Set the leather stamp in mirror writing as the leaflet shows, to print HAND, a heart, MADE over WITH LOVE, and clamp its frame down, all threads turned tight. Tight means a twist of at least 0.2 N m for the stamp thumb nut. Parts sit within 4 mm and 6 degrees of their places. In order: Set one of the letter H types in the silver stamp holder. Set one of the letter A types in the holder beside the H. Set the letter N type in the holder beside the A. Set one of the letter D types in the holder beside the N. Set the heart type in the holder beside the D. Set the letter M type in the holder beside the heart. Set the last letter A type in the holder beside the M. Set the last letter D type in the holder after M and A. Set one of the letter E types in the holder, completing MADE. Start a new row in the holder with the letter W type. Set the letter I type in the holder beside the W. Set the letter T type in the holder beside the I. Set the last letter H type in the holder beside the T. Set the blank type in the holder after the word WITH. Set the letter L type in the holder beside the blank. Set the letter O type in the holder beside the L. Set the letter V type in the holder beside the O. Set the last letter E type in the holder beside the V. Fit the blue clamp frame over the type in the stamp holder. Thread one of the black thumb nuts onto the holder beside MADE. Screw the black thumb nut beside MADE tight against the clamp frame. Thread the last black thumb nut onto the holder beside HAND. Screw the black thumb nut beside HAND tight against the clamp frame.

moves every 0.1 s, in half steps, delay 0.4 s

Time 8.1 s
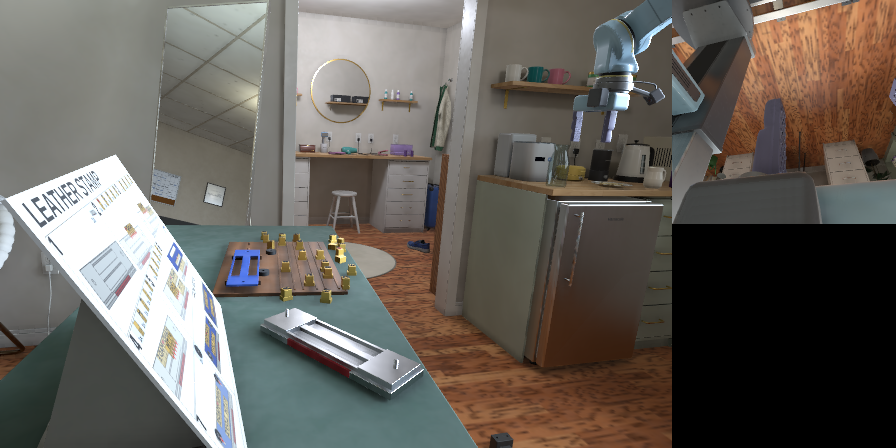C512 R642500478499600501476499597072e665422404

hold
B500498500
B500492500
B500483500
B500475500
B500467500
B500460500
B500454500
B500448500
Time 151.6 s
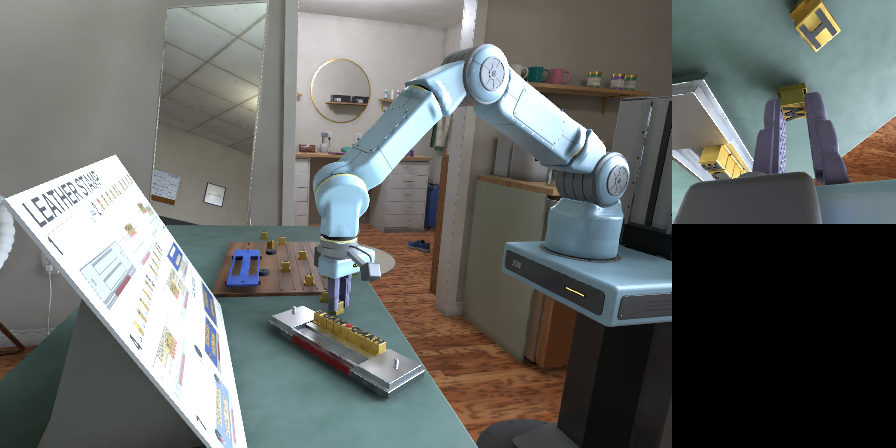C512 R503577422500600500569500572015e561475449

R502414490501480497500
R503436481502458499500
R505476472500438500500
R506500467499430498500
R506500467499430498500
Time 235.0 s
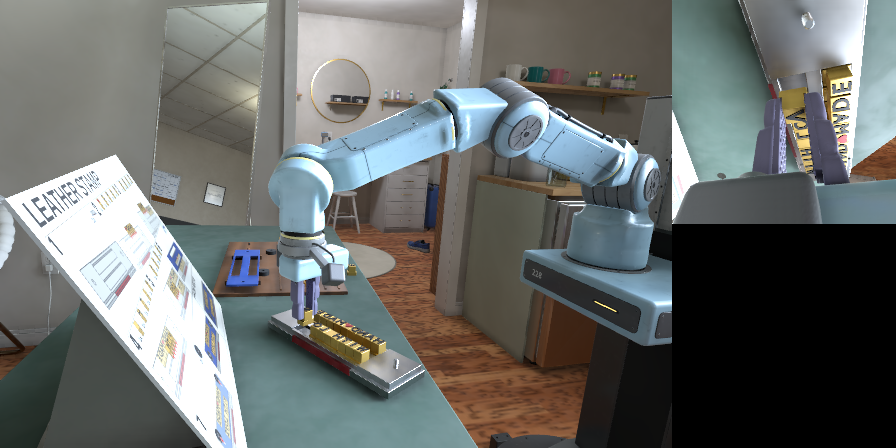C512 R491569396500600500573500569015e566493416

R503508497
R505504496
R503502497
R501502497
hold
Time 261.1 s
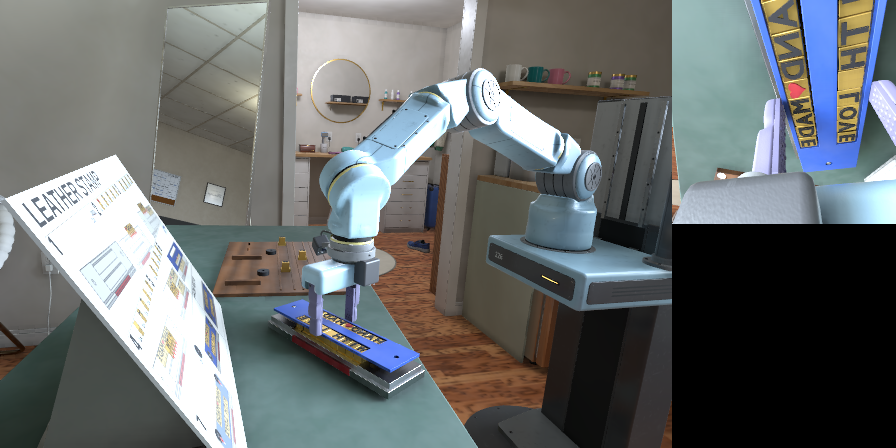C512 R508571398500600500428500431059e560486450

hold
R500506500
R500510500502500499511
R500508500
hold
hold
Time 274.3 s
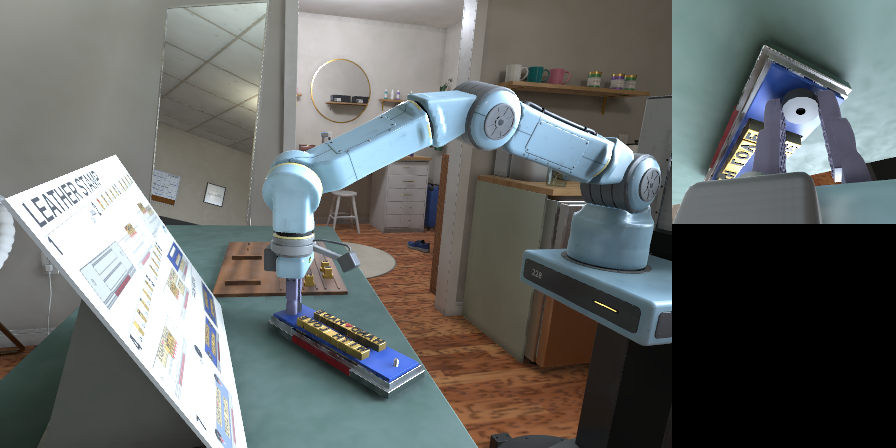C512 R485572407500600499531501595023e560493427

R497500514502612499500
R499500513502614499500
R502500514502614499500
R504500514500614500500
R505500513501612502500
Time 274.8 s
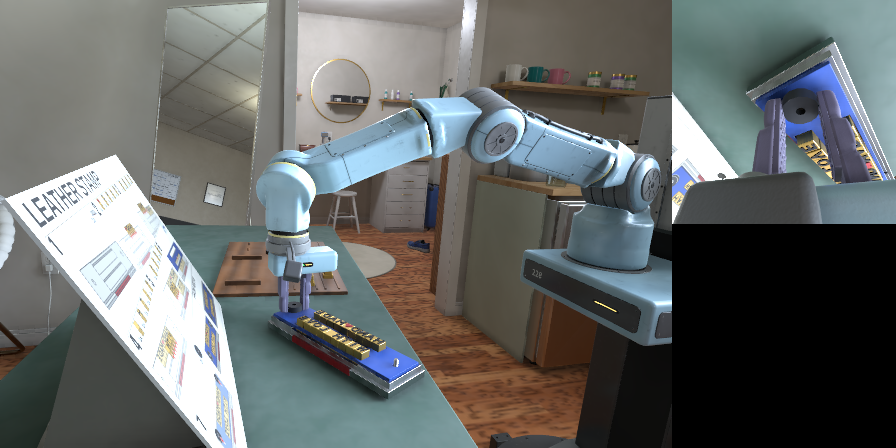C512 R484572409500600499598501520023e561497423

R507500512503614501500
R508500509502614499500
R508500508503614501500
R509500507503606501500
R506500504503580501500
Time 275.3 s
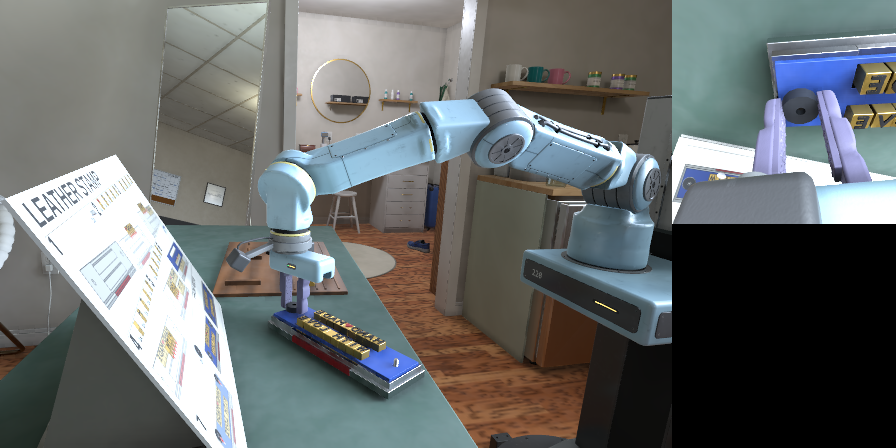C512 R485572411500600500565500424023e563498418

R504500505503550501500
R502500504503536501500
R502500504503532501500
R502500504502532499500e507518486
R500500506502532499500e511540476
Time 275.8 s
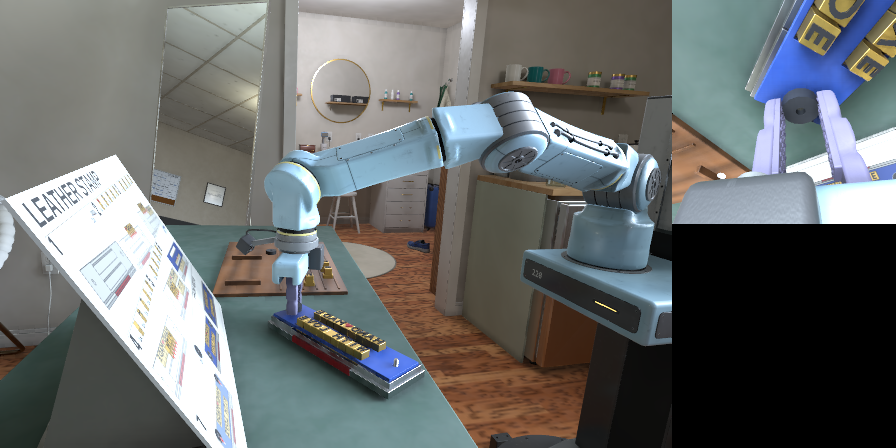C512 R487572412500600500482500402023e566500413

R500498506503532501500e512562467
R500498504503524501500e511550476
hold
hold
R496498506503500501512
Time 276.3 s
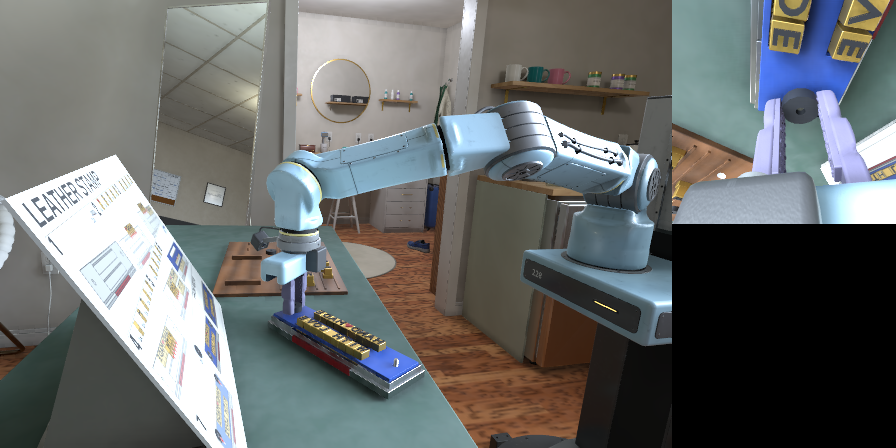C512 R488573412500600499453500412023e569507408

hold
hold
R502500499
hold
R504496500
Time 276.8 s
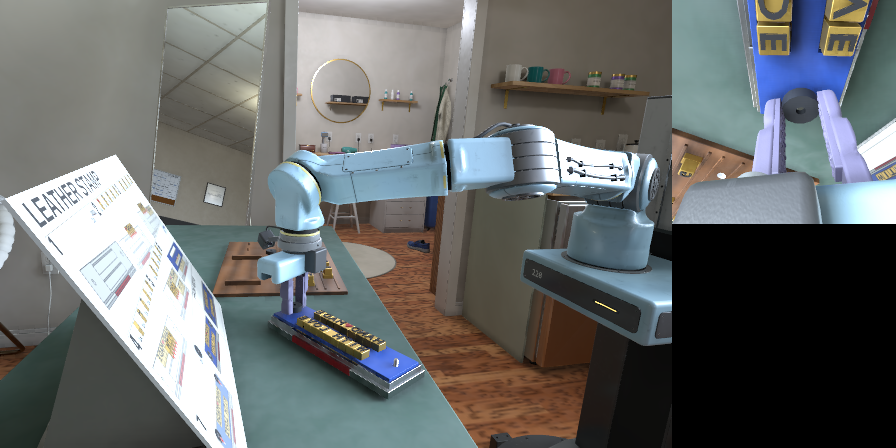C512 R488572412500600500446500416031e569510407

R507490501500498500500
R503486501500466500500
R491490504499420498500e492484517
R485494506499394498500
R484498503499388498500
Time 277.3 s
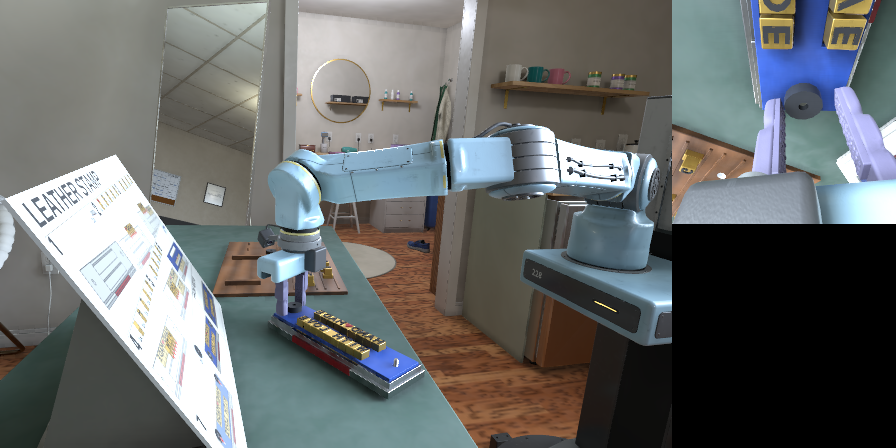C512 R489572412500600501447501415035e570509406

R485498495500388500500
R484500494500388500500
R486500493499388498500
R489500489499388498500
R492500486500388500500e489496515
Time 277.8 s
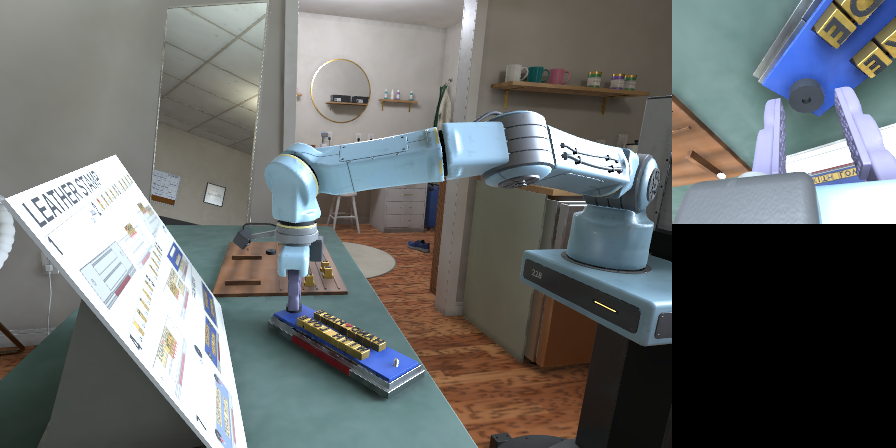C512 R486570413500600500524500403035e566504412

R495500483500386500500e491502510
R497502484499388498500
R500500485499388498500
R505498485500388500500
R510500487500390500500
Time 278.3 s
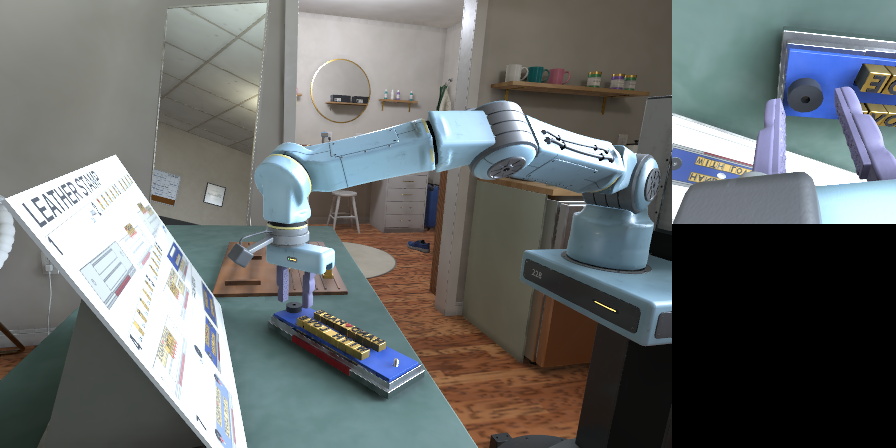C512 R483570410499600500597501474035e563502417

R512500488499390498500
R511500491499392498500
R512500493500392500500
R516500497500392500500
R517498499500394500500e505472502
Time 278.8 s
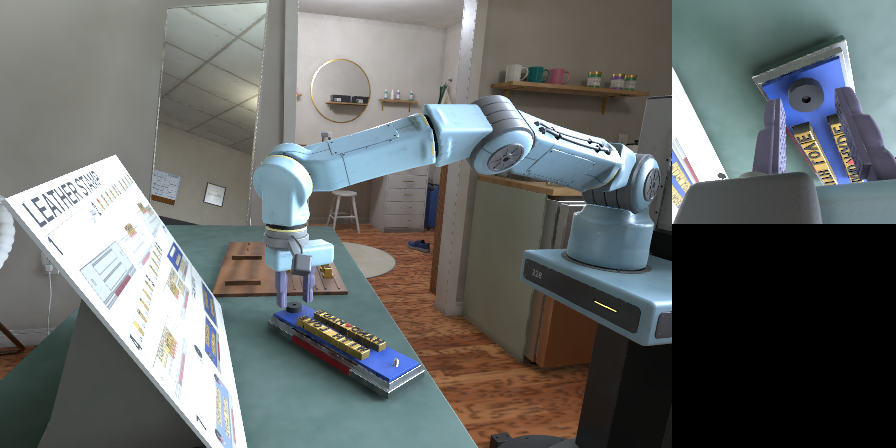C512 R484570406500600499571501570035e562498420

R517500504500392500500
R515500505500388500500
R513500510500388500500
R512500512500388500500
R510500513499386498500
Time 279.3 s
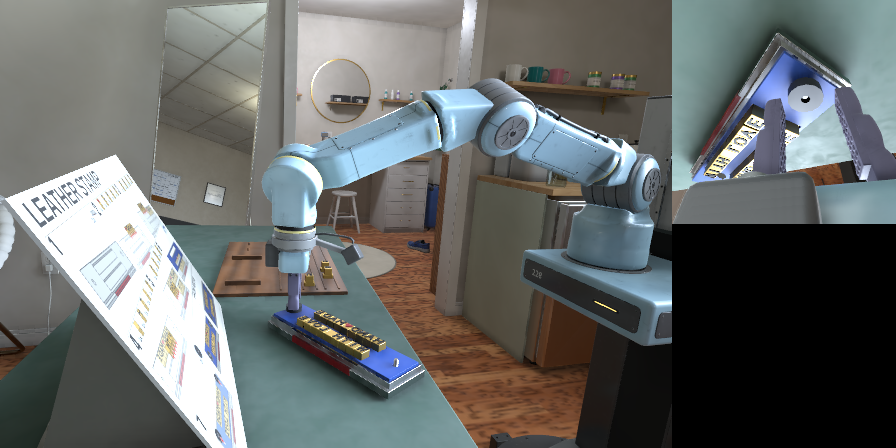C512 R488570405500600500478500598035e564491422

R504498516499388498500
R501500517500388500500
R500500515500386500500e492490527
R497500514500390500500
R493504514499390498500
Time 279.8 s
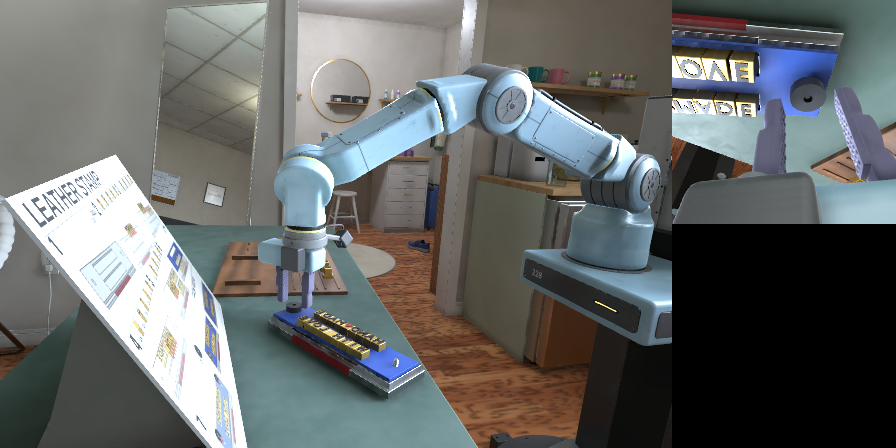C512 R491570408501600500404501529035e562485429

R490506513499392498500
R487510510499394498500
R486508508497396499500
R490506507498424501500
R494502502500466500500
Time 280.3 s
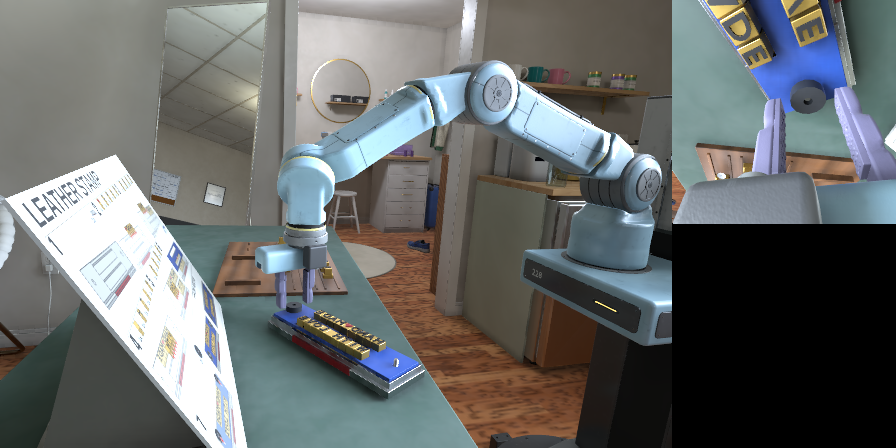C512 R490570412500600501427501431035e559484438

hold
hold
hold
R500502494500500500500
R500504489500500500465
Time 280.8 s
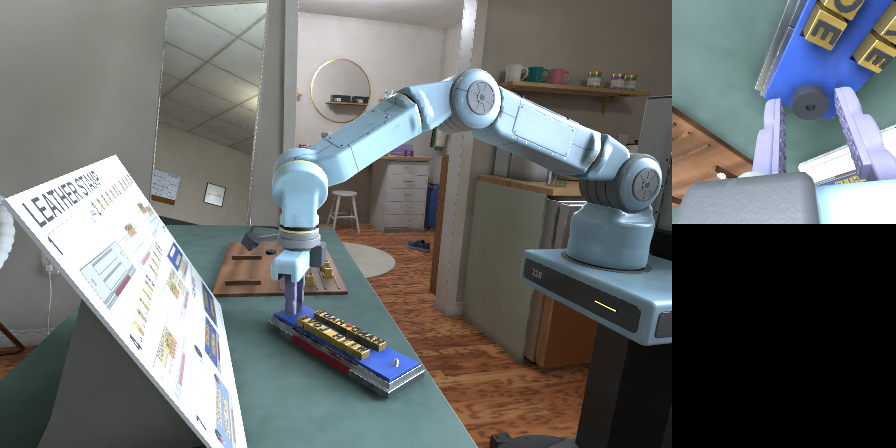C512 R487571414500600500483500401035e556487442

hold
hold
hold
hold
hold
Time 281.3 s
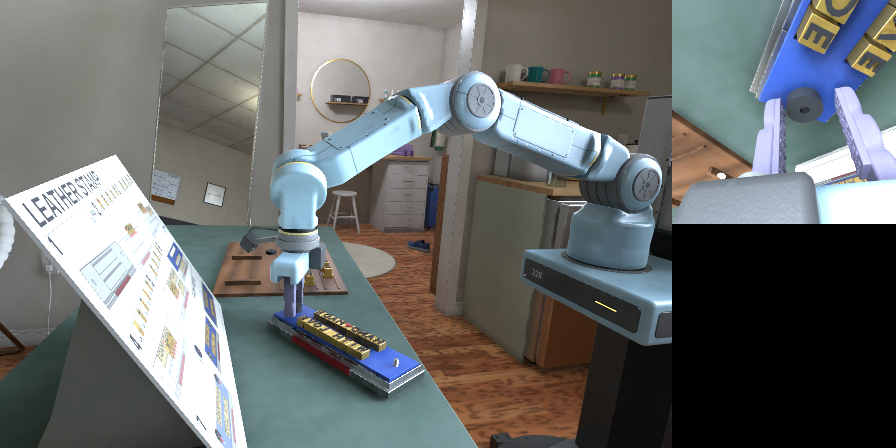C512 R487572413500600501483501401030e556488441

R502500499500508500500
R506500498500544500500
R509500496500584500500
R510500493501604502500
R508500492501608502500e515492468
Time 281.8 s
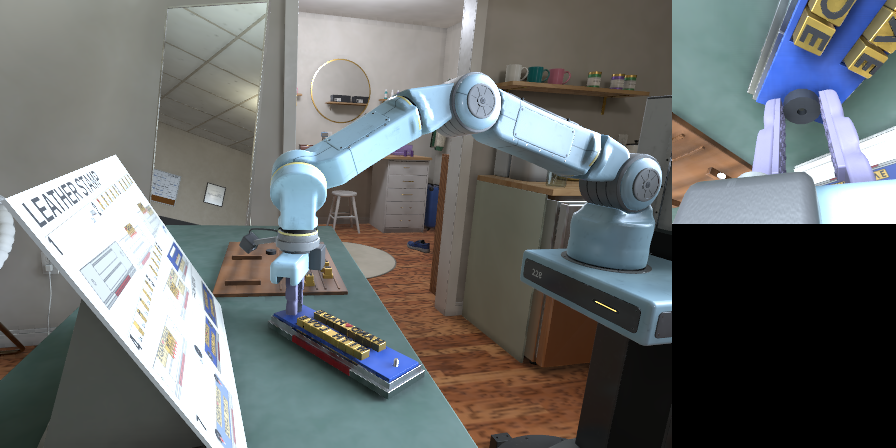C512 R487572413500600501482501402025e556488441

R507500491501610502500e516496465
R505500491501610502500e514498466
R504500490501612502500
R502500490503612501500
R501500491502612499500
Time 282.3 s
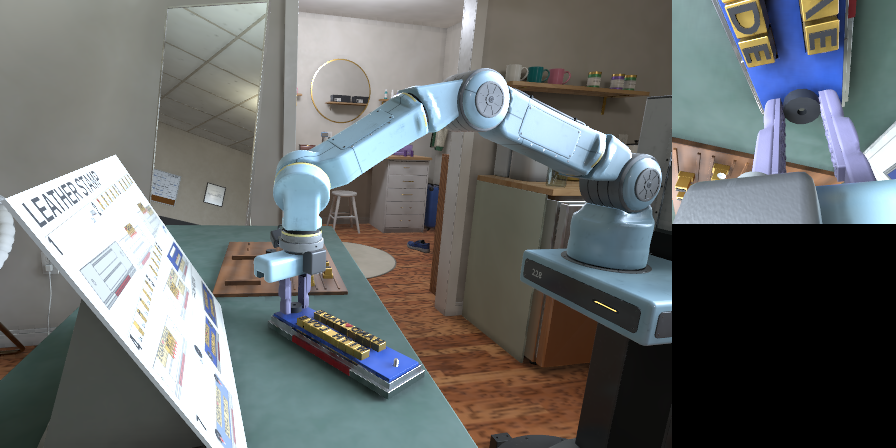C512 R489572411500600500416500446025e559486434

R497500493500614500500
R495500493503614501500
R493500494502614499500
R494500496502614499500
R493500499502614499500
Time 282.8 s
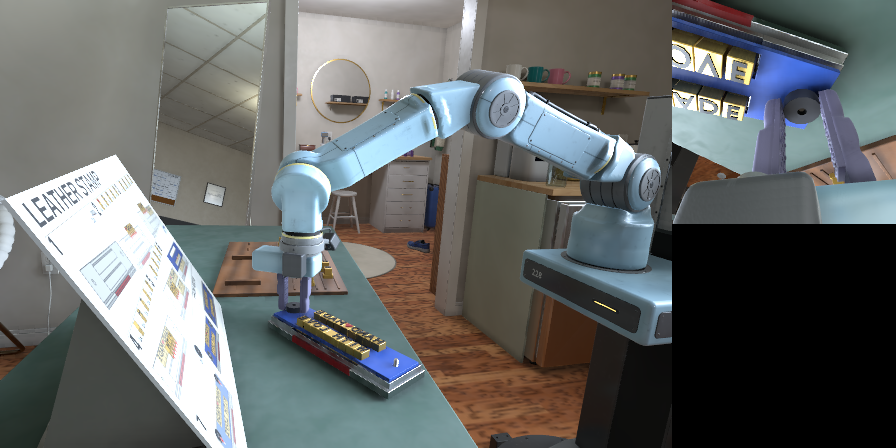C512 R489572408500600499411501546025e562489426

R492500501502612499500
R493500503502610499500
R493500503502610499500e501530482
R493500505502608499500
R494500507502608499500
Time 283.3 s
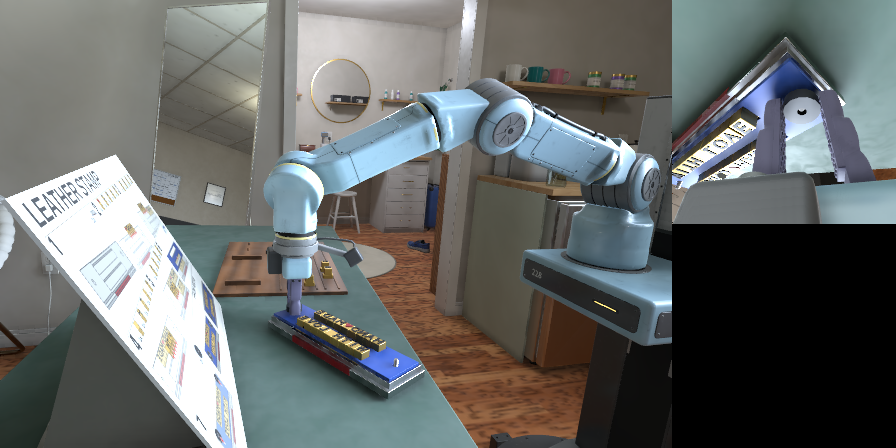C512 R486572406500600499497501600025e562495421

R497500508502610499500
R498500510502612499500
R499500509500612500500
R501500508500612500500
R504500509500614500500
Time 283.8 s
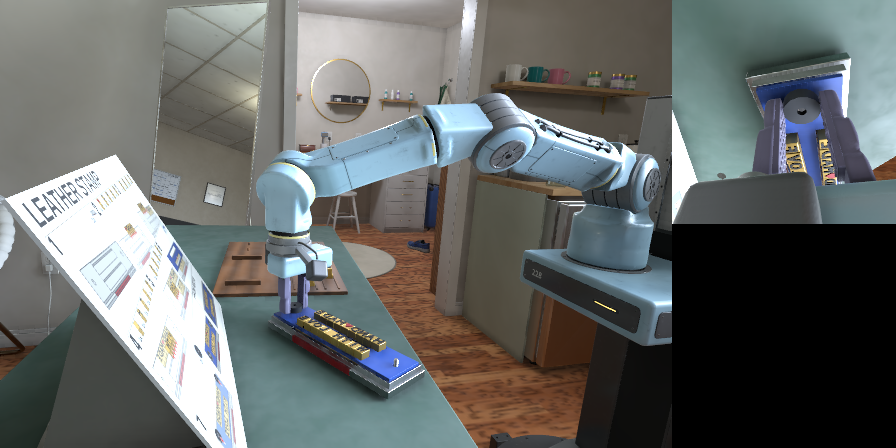C512 R484572408500600499584501554025e563501418

R505500507500612500500
R507500506500614500500e512518477
R509500505500614500500
R510500502501614502500
R511500500501614502500
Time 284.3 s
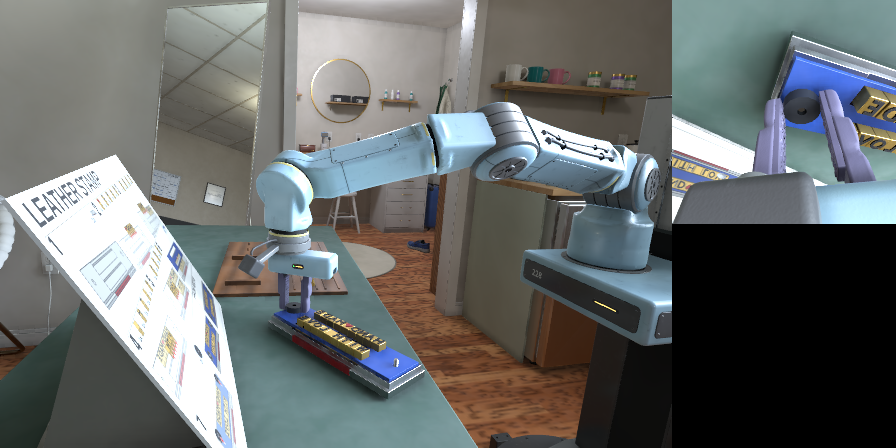C512 R484573411500600500589500454025e564503415

R510500498501612502500
R511498495501612502500
R508498494501602502500
R505498496501562502500e511516485
R501498497501522502500
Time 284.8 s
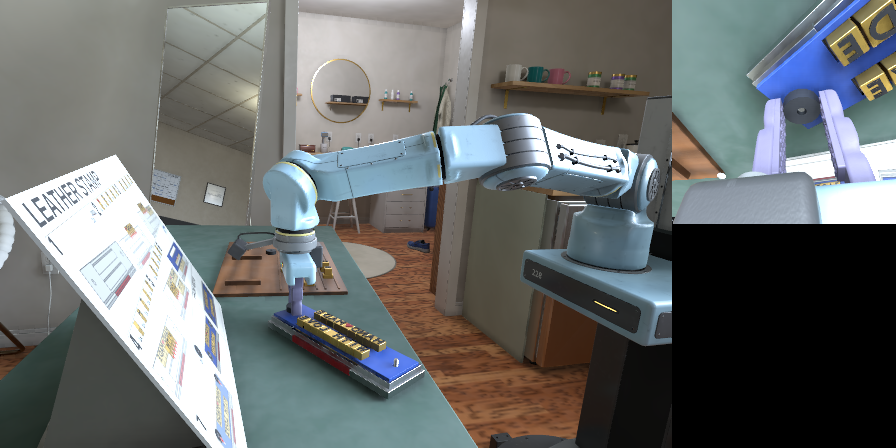C512 R487573412500600500503500400025e568507409

hold
hold
R499498498500498500510
hold
hold
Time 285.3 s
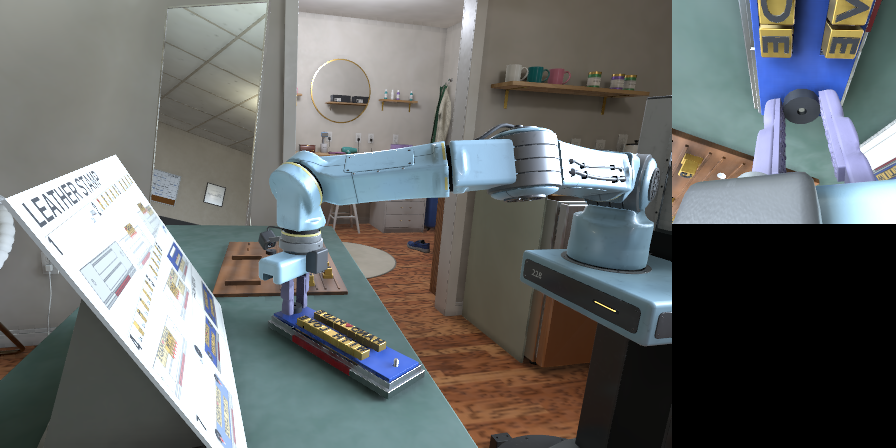C512 R489573412500600500446500416025e570511406

hold
hold
R501492502
R502488506500488500500
R495488509500448500500
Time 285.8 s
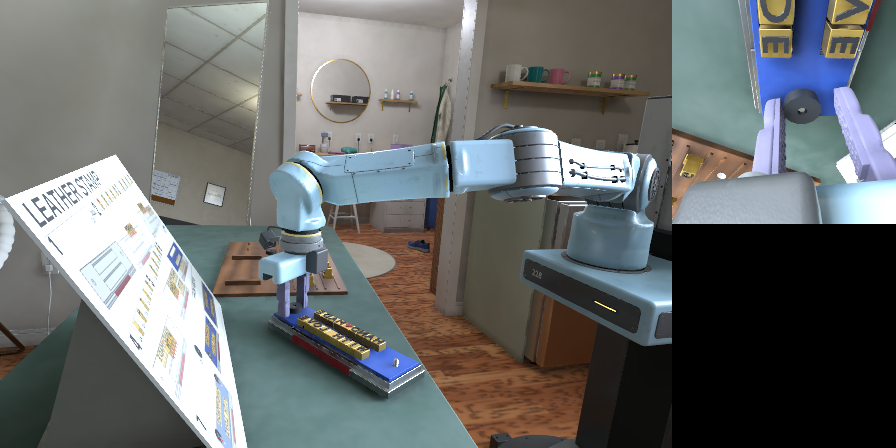C512 R489573412500600500446500416035e570511406

R489492509500408500500
R483496505502390499500
R485498500500386500500
R483500496499386498500e483494527
R484498494499388498500
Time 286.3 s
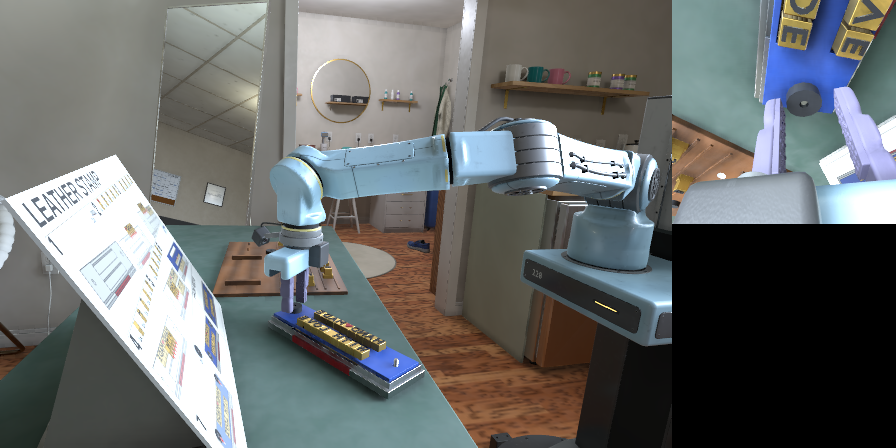C512 R488571413500600500480500402035e569506408

R487502490500388500500
R491500489500386500500
R494500485499388498500
R495500483499386498500
R498500486500388500500
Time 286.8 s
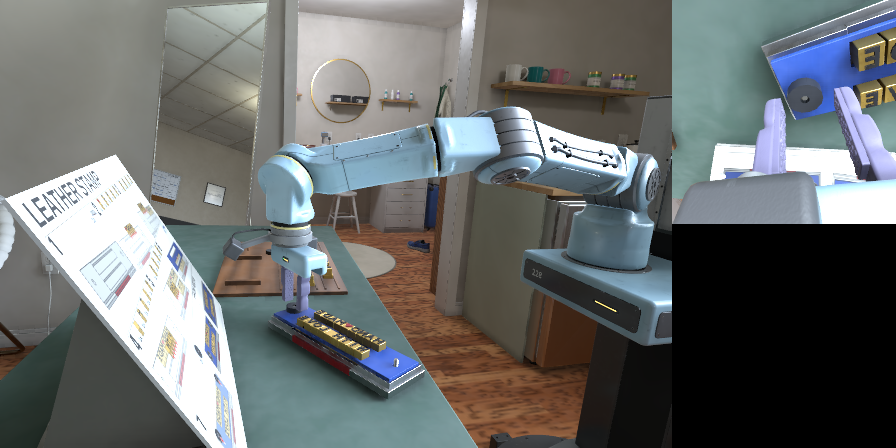C512 R484570412499600500576500435035e564503415

R504500483500388500500
R507500486500390500500e500490500
R510498487499390498500
R512500488500392500500
R512500493500392500500
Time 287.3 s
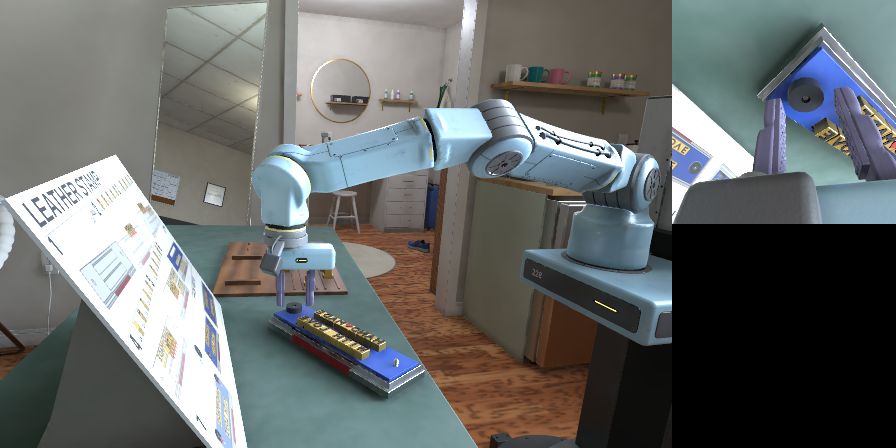C512 R483570408500600500594501534035e562501419

R515500494500392500500
R514500498502394499500
R516500502500392500500
R517500504499392498500
R516500506499390498500e501474513
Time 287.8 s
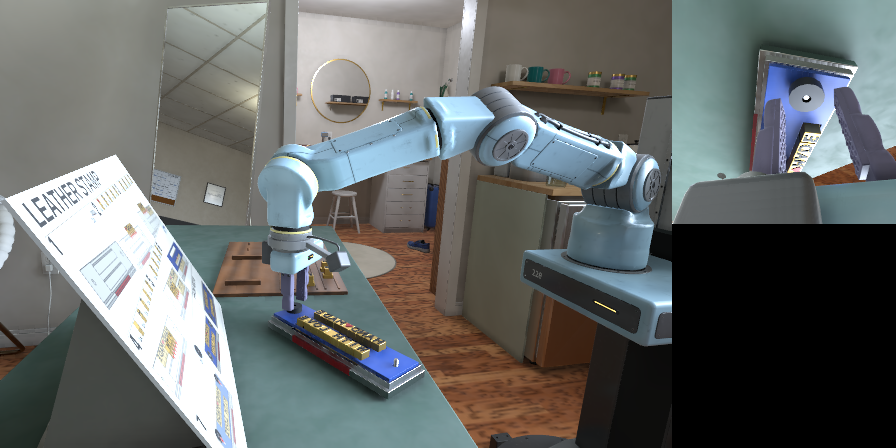C512 R486570405500600499520501598035e563495420

R513500510500386500500
R510500513500386500500
R506498515500388500500
R504500516500390500500
R503500516499388498500
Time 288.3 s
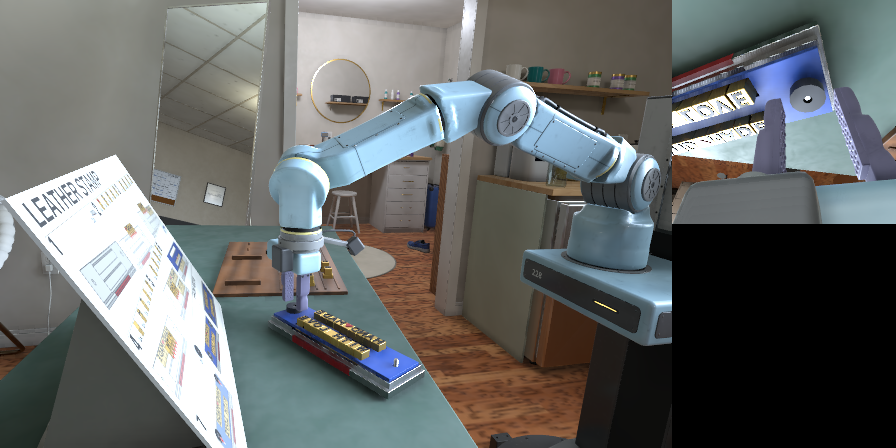C512 R490570406500600500426500567035e563488424

R498500516499386498500
R494502516499388498500
R492504512500392500500
R489508511498392501500e487508525
R486508508497394499500
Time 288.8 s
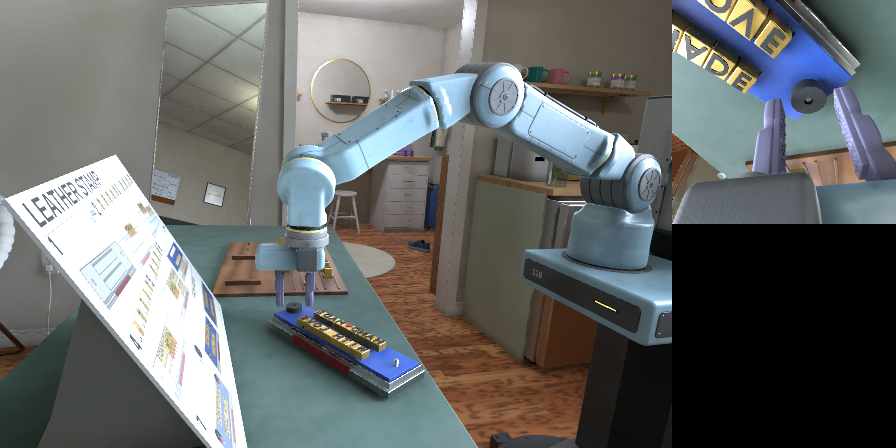C512 R491570411500600500405501468035e561484433

R487508505499404498500
R492504506500442500500
hold
R500500500500498500500
hold
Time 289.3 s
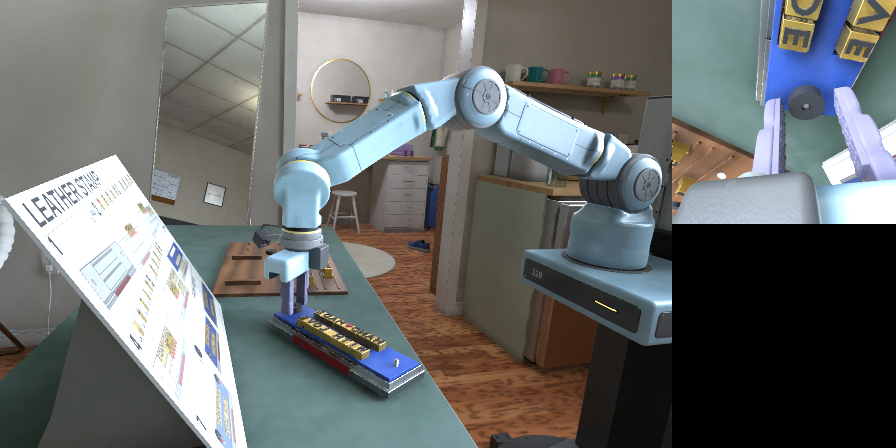C512 R488572414500600500474500403035e557486441

hold
R500502496
R499504492500500500465
hold
R499500498
hold
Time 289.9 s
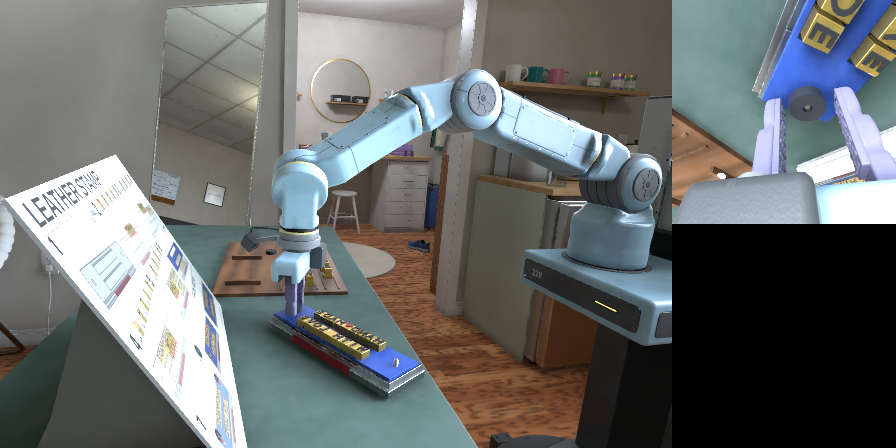C512 R487572414500600500483500401035e557487441

hold
hold
R500498500500510500500
R504498498500550500500
R507500497500588500500
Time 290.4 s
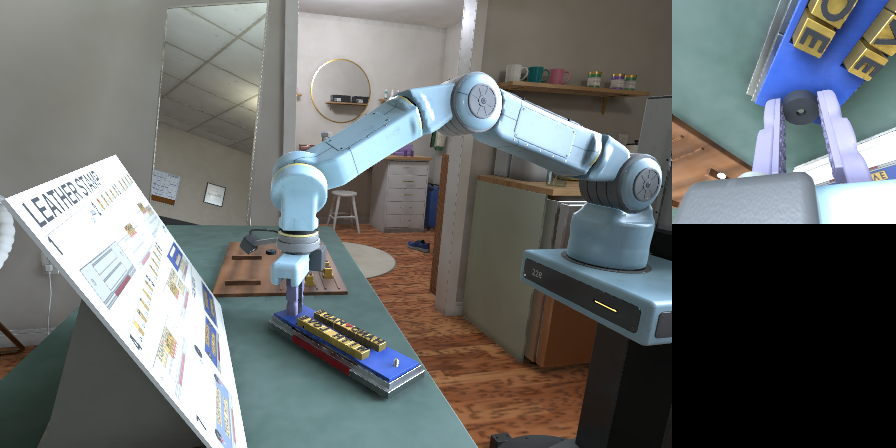C512 R487572412500600500483500401023e556488440

R508500494500606500500
R508500494501608502500
R508500492503610501500
R507500491502610499500
R504500490502612499500e514508461
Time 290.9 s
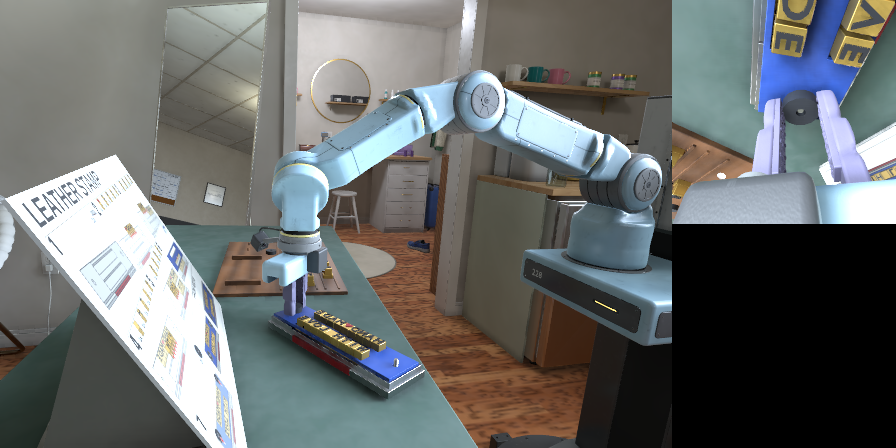C512 R488572412500600500442500418023e558487437

R502500490503612501500
R501500491503614501500
R499500492502614499500
R497500493502614499500
R495500493502614499500
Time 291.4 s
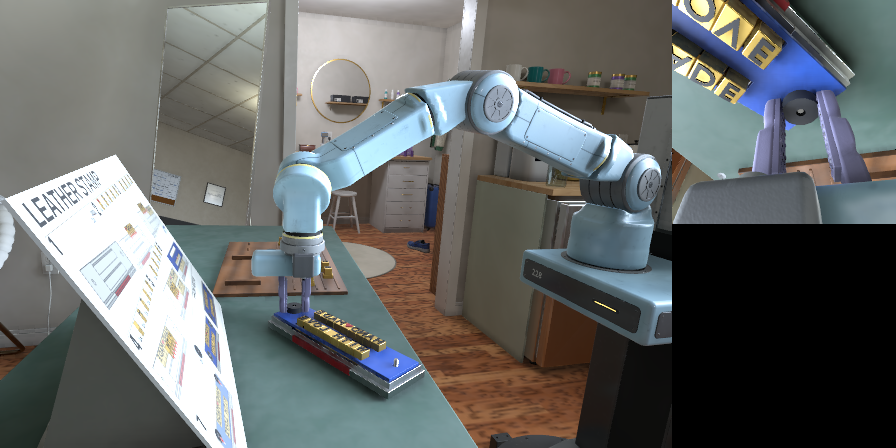C512 R489572409500600499400500508023e561487429

R493500494502614499500
R494500496502614499500
R493500499502614499500
R494500501502610499500
R494500500502610499500
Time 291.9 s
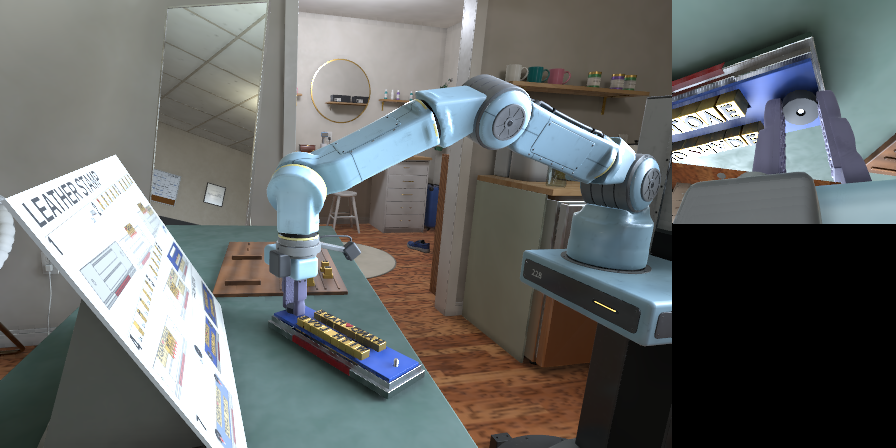C512 R487573407500600499458501591023e562493423

R494500502502608499500
R495500504502606499500e505524485
R496500506502608499500
R498500505500612500500
R499500507500612500500
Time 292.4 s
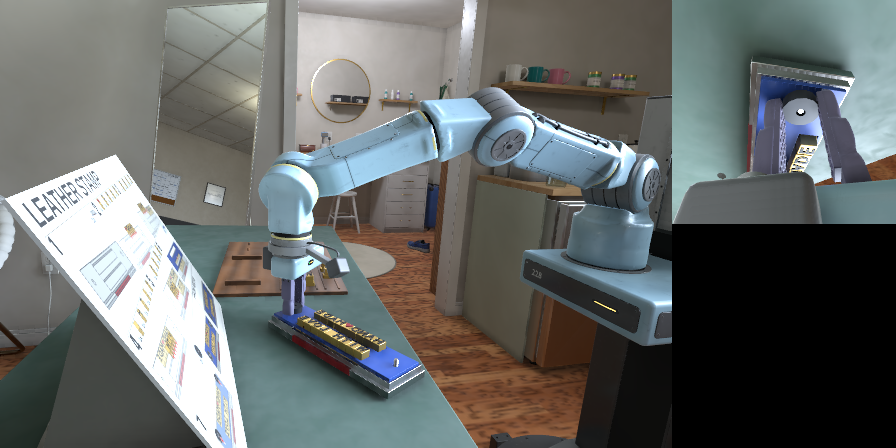C512 R485573407500600499558501582023e562499420

R500500506500612500500
R502498506500614500500
R504498505501614502500
R506498504501614502500e513516475
R508498503501612502500
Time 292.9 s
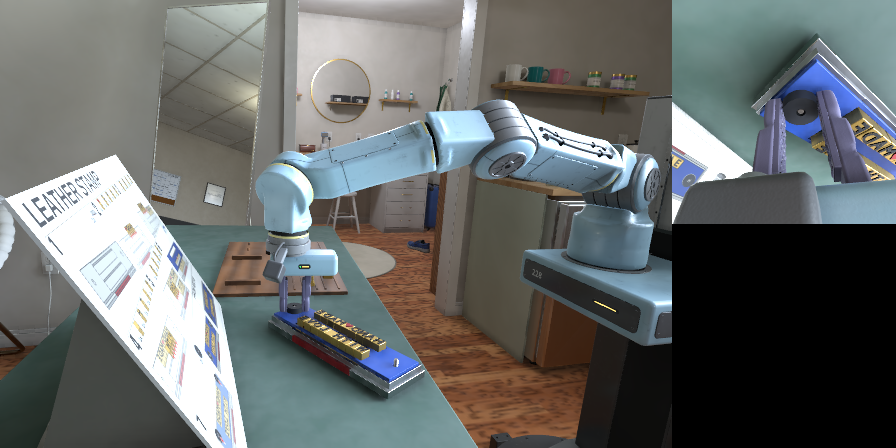C512 R484573410500600500600500492023e563503416

R510498502501612502500
R511498500501612502500
R510498498501614502500
R511498495501614502500
R509498496501598502500
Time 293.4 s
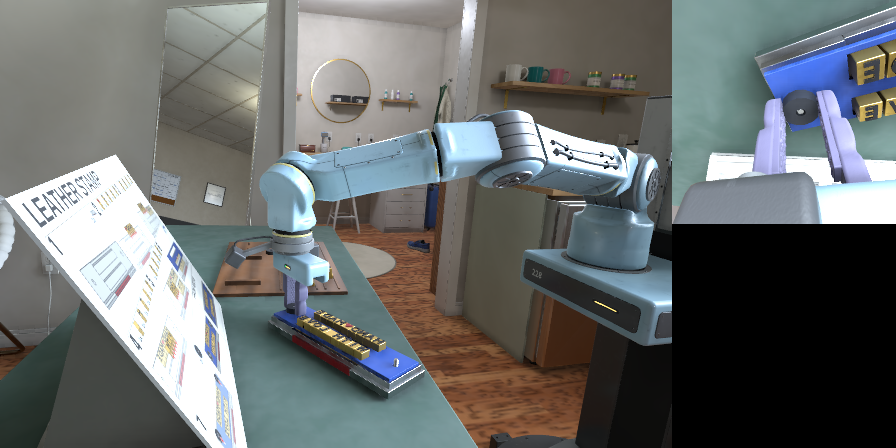C512 R486573412500600500542500409023e566506411

R506498498503556501500e507518486
R502498499
hold
hold
R500498500500500500512
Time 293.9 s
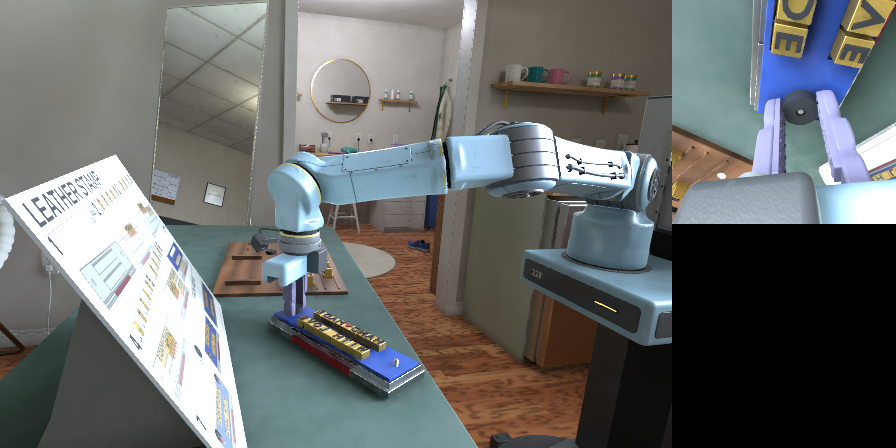C512 R489573411501600500449500414023e569511406

hold
hold
hold
R500498500
R503492503
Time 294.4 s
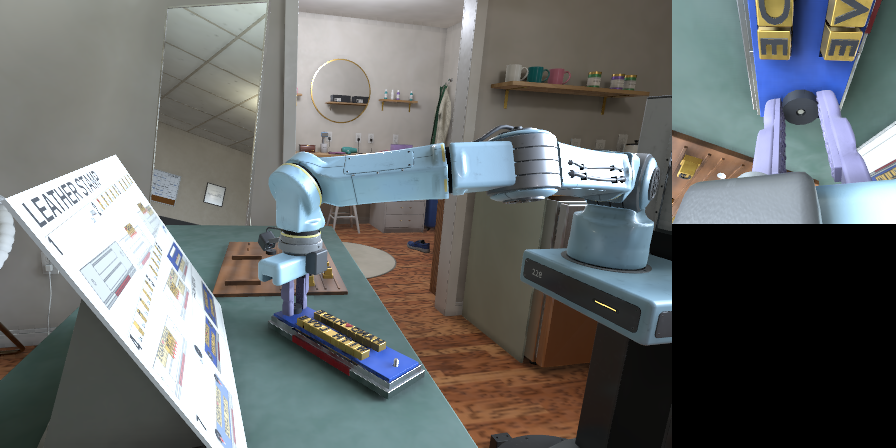C512 R489573411500600500447500415031e570511406

R503488507500486500500
R495490509500444500500
R488492507500406500500
R484496504500390500500
R484498498500388500500
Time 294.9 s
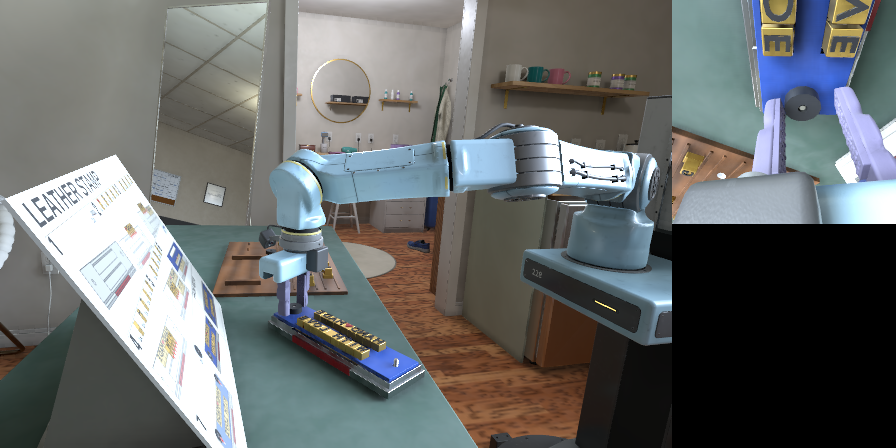C512 R489572412500600500450500413035e570509406

R483500496500388500500
R484498494500388500500e484494524
R487500490500388500500e485498521
R490502487499386498500e487502521
R494500485499388498500e489496520
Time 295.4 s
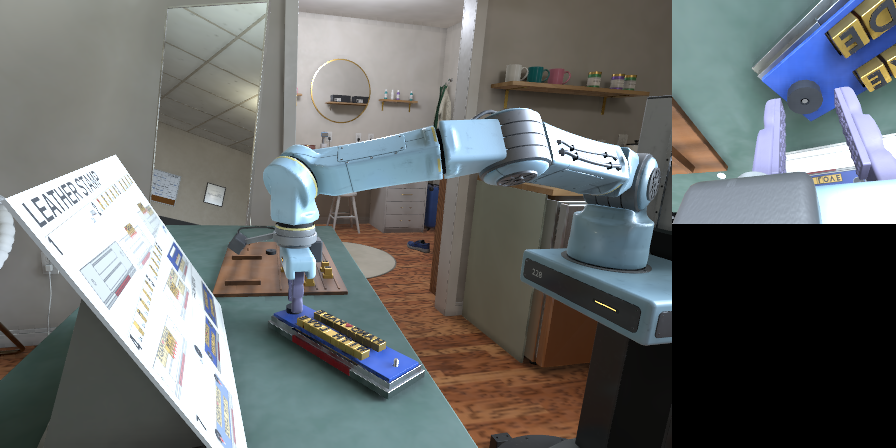C512 R485570412500600500544500410035e566504412

R496500484500388500500
R499498483500388500500
R505500485501388497500
R507500486499388498500
R508500488500390500500
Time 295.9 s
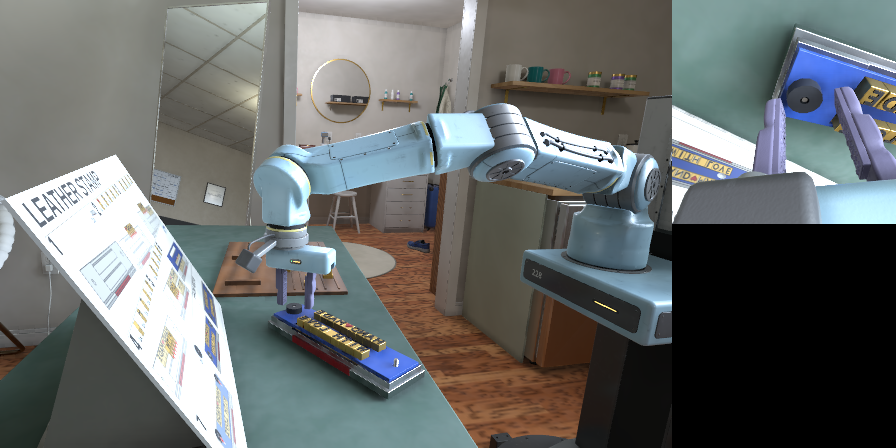C512 R483570409499600500600501494035e563502418

R512500488500392500500
R513500490499392498500e509480501
R516500496499390498500
R516500497500388500500
R516500502500388500500
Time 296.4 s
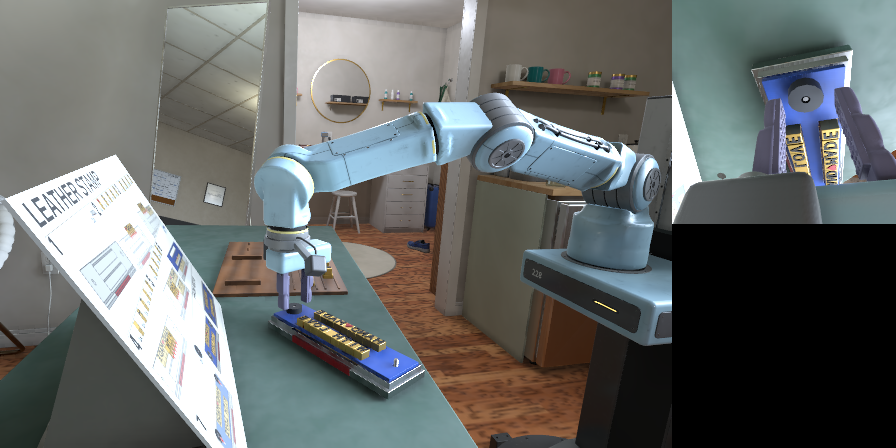C512 R485570406500600500556500583035e563498420

R516500506500388500500
R516500506499388498500
R513498510499388498500
R510500513500390500500
R506500515500388500500e498478527
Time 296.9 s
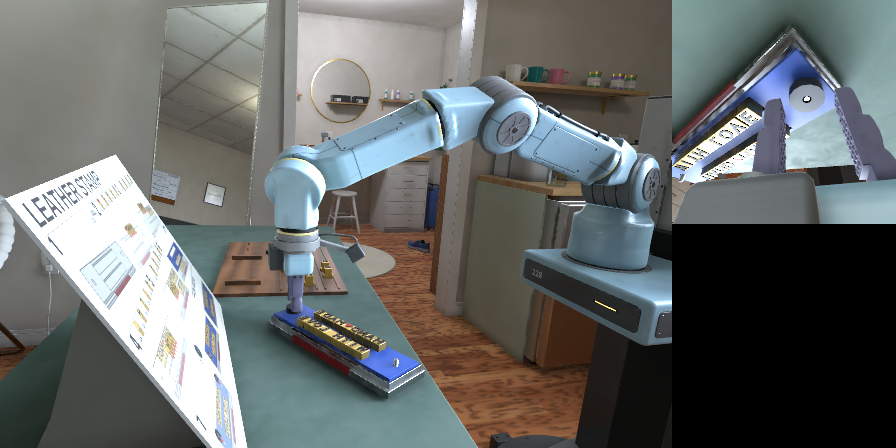C512 R489570406500600500456500590035e563490422

R504500516500388500500e494484526
R501500517499388498500e492488532
R498504516499388498500e489494535
R493508514497390499500e486502534
R490508513497392499500
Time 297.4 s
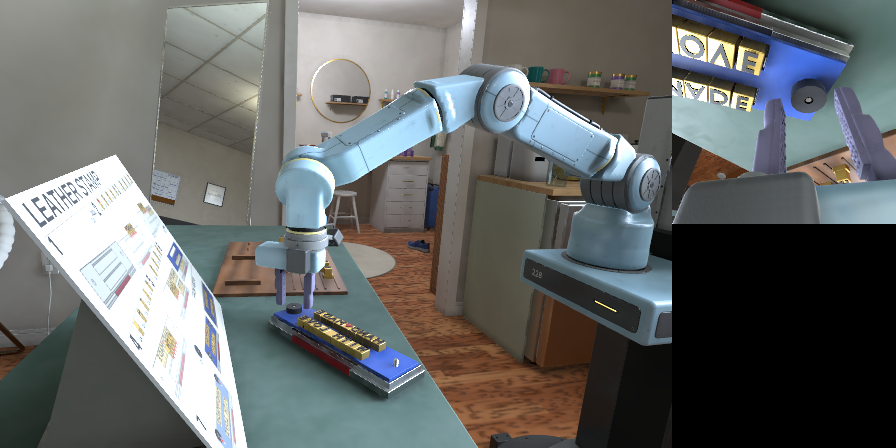C512 R491570409500600501400500506035e562485429

R489508511500400500500
R494506507500438500500
hold
R500498500500498500500
hold
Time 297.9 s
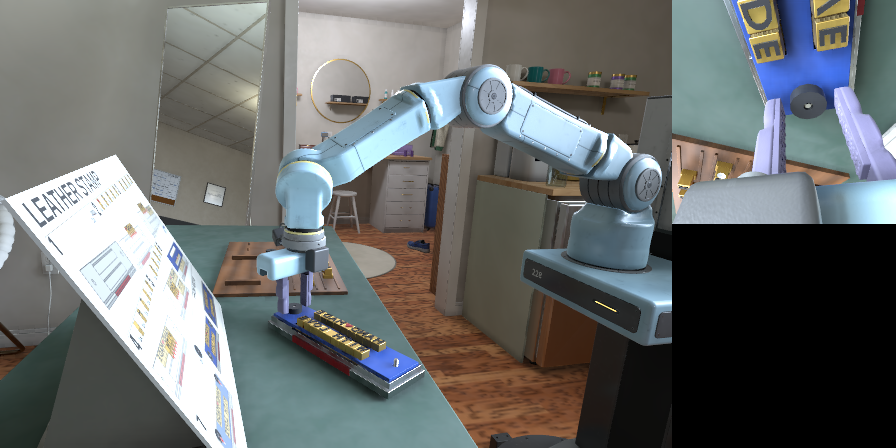C512 R489572413500600500443500418035e558485438

hold
R497502497
R492502492500500500465
R495502493
hold
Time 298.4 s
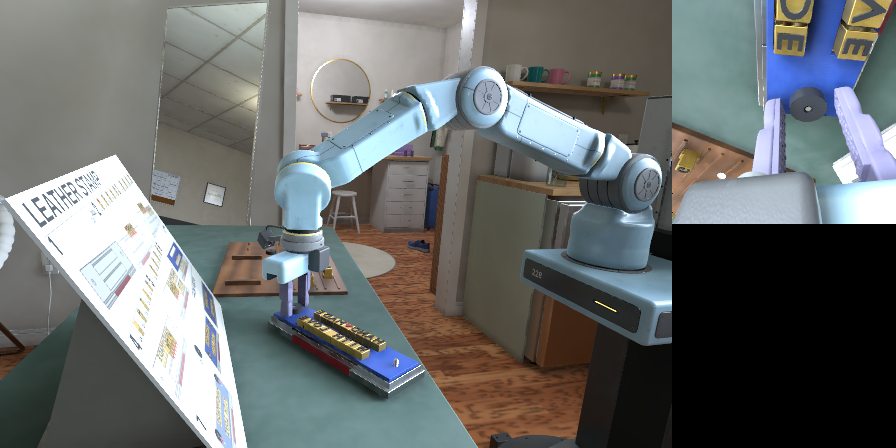C512 R489572413500600500451500413035e558485439

hold
hold
hold
R502500499500508500500
R505502496500546500500
